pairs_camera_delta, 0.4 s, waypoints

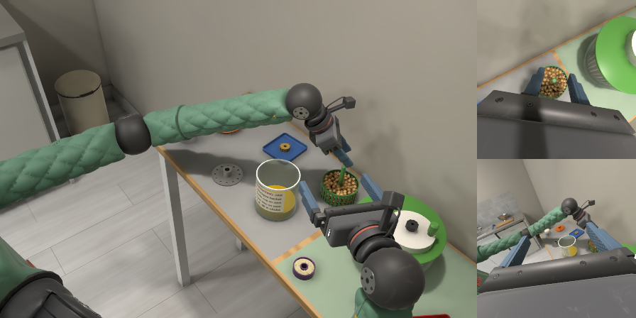R 173 47 834, -24 -60 76, 97 -10 22, 110. L 283 -10 1219, 61 61 50, -8 68 -73, 46. Base. Camera 1837, 0 -73 -68

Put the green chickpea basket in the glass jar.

R: position x=+0 y=+0 z=+0 | L: position x=-1 y=+3 z=+2 | base forward=+0 left=+0 turn_left=+0.0
